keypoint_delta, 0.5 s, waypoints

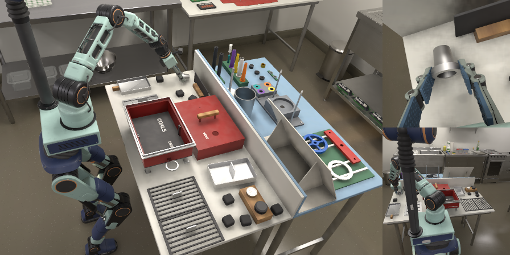R 6 1107 1546, 47 87 17, 34 0 -94, 49. Base. Camera 1940, 4 70 71, 100 -6 0

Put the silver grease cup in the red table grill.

R503465498496503489486506506 B500500500
